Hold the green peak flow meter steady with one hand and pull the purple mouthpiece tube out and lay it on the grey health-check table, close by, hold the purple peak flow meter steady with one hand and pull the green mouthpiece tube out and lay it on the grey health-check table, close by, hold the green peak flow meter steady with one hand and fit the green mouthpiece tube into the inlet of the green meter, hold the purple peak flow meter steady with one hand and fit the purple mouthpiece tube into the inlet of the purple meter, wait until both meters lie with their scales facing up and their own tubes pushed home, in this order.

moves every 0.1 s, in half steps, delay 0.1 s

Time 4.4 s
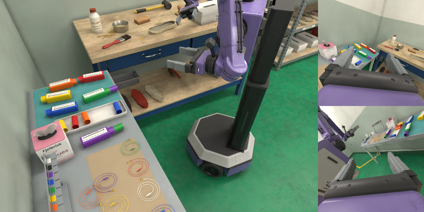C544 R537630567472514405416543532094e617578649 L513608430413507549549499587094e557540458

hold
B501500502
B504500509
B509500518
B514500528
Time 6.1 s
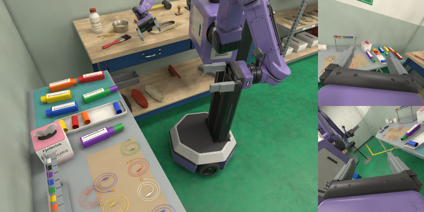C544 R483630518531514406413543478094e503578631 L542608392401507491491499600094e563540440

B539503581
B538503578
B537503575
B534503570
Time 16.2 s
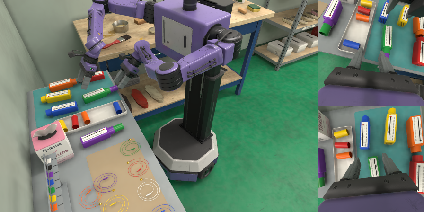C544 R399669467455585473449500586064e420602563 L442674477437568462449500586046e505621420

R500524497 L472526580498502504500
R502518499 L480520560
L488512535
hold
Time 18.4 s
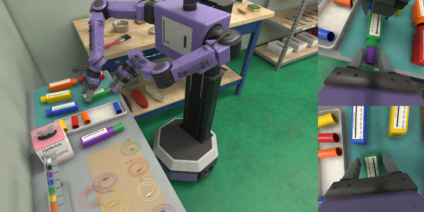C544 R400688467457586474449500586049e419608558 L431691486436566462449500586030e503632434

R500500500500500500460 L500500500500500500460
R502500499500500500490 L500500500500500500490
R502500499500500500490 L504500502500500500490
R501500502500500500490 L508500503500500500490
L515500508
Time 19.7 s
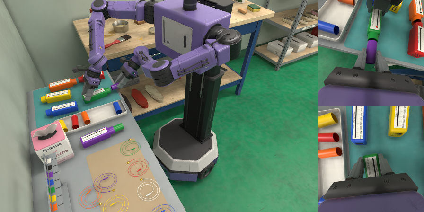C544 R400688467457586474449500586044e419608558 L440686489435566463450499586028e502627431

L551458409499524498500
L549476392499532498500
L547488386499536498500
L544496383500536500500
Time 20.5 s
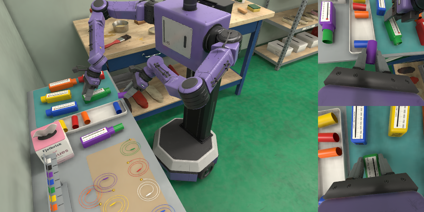C544 R400688467457587474449500586044e419608558 L456679454426567489485500599028e540622387

L534524386500536500500
L524534400501528502500
L508546424501518502500
L496550453
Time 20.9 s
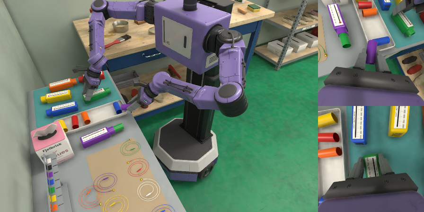C544 R400688466457586474449500586044e419608558 L462684434425566504505500600028e563620380

L488548476
L487536491
L489526499
hold
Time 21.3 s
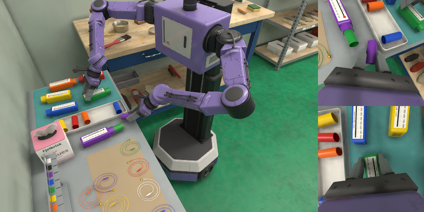C544 R400688467457587474449500586044e419608558 L460691431425566505506500600028e562623381

hold
L500502500
hold
hold
R500500500501500502520 L500502500500500500517
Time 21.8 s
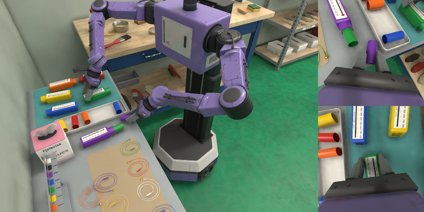C544 R400688467457586474449500586044e419608558 L459692431425566505506500600034e562624381

hold
hold
hold
R500492500 L501494502
R500480500 L504486499
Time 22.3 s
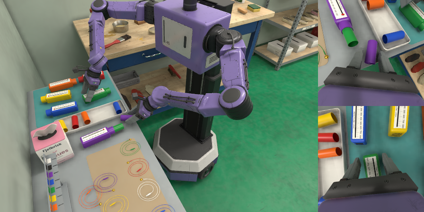C544 R400688467456586475449499586064e419608558 L459692431425566505506500600045e562624381

R501460492 L509474498500498500500
R504440478 L511464498500494500500
R511434451 L512460495500488500500
R519442418e494482431 L510460494500478500500
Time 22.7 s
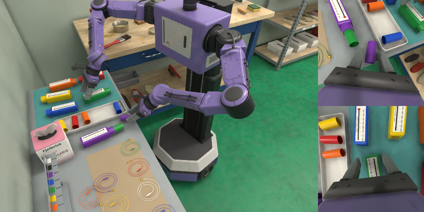C544 R400681465456586475449500586064e419604556 L461688431425566503504500600045e564621380

R525458391 L508464491502472499500
R529474374498500501500 L505464488500470500500
R529484369 L498468483500470500500
R529488369497500503500 L493470477500468500500
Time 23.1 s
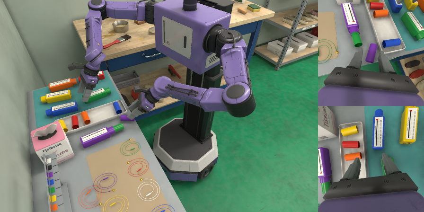C544 R405674443456586475449499586064e419603538 L462681428426566490486500599045e562619380

R529490369 L486478475500468500500
R529494369497500503500 L481484472499468498500
R529498369497500503500 L477490470499468498500
R529500369 L477494470500468500500
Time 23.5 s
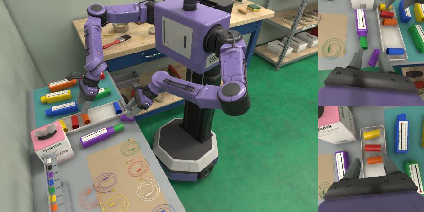C544 R409672424455586474449499586064e425604516 L460678424429567478470500595045e556618381

R527500376497500503500 L478498471500470500500
R525502388497500503500 L481502474500474500500
R519504409 L484504479500480500500
R515508432 L486508483500486500500
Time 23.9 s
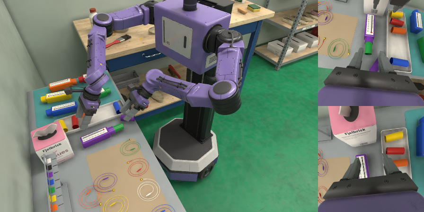C544 R415673401454585474450500586064e437609498 L456678419434567465453499588045e550618382

R509506455 L491510489
L493506495500496500500
hold
L500500500
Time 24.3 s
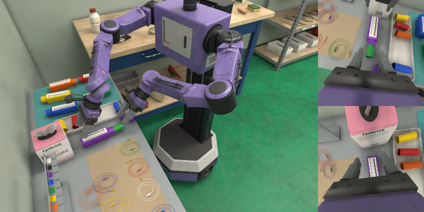C544 R416673395454585473449500586064e442611492 L454679417435567463450499586045e549619383

hold
hold
R499522498 L488514492
R499542498 L475528487
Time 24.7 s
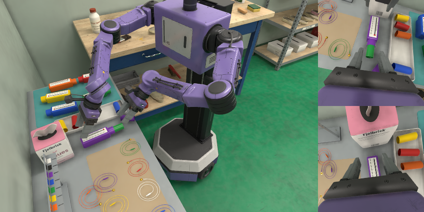C544 R416674395454584473449500586064e442611492 L454679417435567463450499586045e549619383

R497558500 L467544483499500498500e485530510
R497560500 L468548485
R500552500 L480546489
R501542502 L489536494
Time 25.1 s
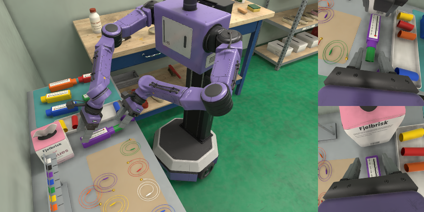C544 R416684395454585473449500586064e444617491 L449687414436567462449500586045e546624385

R501528502 L496526498
R500518500 L499518498
R500510500 L498510501
hold
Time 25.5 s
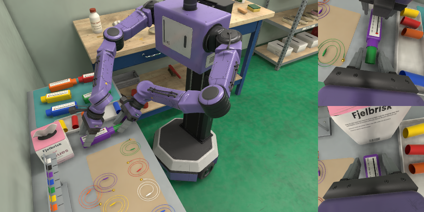C544 R416688395454584473449500586064e445619491 L448691414436567462449500586045e545626386

L500502500
R500500500
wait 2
R500500500500500503460 L500500500500500500460
R500500500500500503460 L500500500500500500460
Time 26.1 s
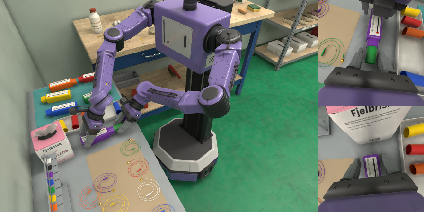C544 R416688395454584473449500586064e445619491 L448691414436567462450500586045e545626386

R500500500500500500460 L500498500500500500460
R500500500500500500490 L500498500500500500490
R500500500500500500490 L501498502500500500490
R500498500500500500490 L505500503500500500490
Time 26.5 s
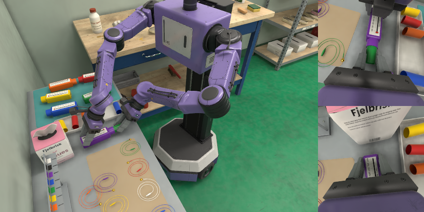C544 R416688395453584473449500586044e446619491 L448691414436567462450500586028e545626386

L511500506
L518500511
L524500516
L530500519
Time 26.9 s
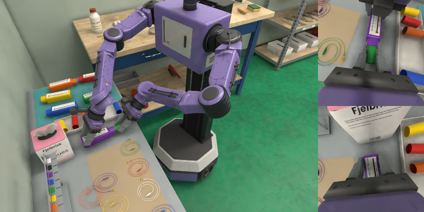C544 R416688395454585473449500586044e445619491 L451691415436567462449500586028e546626385

L534500521
L530488511
L528478499
R501500502 L535482486
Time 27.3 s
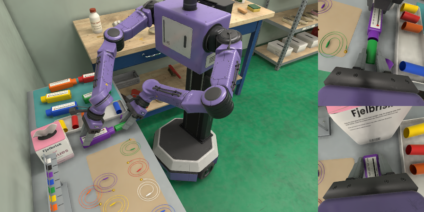C544 R416688395453584473449500586044e446619491 L456689417436567463450500586028e549625384

L541498477
L537514479
L525522483
L511522491
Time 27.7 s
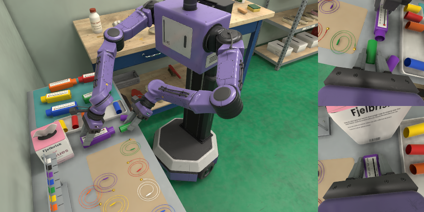C544 R416688395453584473449500586044e445619491 L461690414436567463450500586028e555624382

L502516496
hold
hold
L501500502
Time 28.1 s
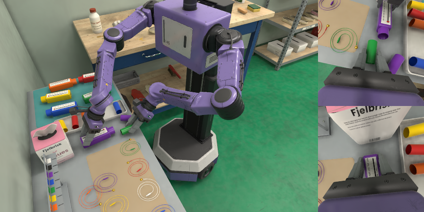C544 R416688395453584473449500586044e445619491 L462692413436567462450500586028e556625382

hold
hold
R500500500500500500520 L500500500500500500517
hold
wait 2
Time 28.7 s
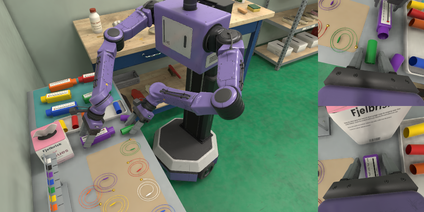C544 R416688395453584473449500586064e446619491 L462692413436567462450500586045e556625382

R500492500
R500478500 L500498500
R499458508 L500494500
R496440522 L501490502
R488436550 L501486502
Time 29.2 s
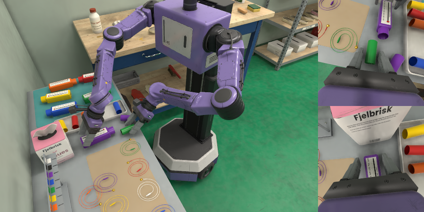C544 R416684395453584473449500586064e443615493 L462692413436567463450500586045e556625382

R481442582 L501484502
R474456610 L501482502
R471470626502500496500 L503482503
R472482633e433470621 L503482503
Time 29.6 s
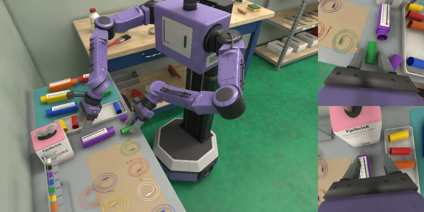C544 R412675409453584472449500586064e429606508 L462689413436567463450500586045e556623382

R472488633e444480625 L505482503
R473492634503500497500 L507484502500502500500
R470494634 L508484503
R472496636503500497500 L510486505
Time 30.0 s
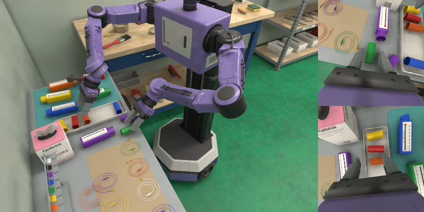C544 R407672435455585473449500586064e420603530 L463686414436567463450500587045e558622381

R472500636503500497500 L511486506
R474502629505500496500 L512488505
R475504614 L512490505
R480506594 L510494505
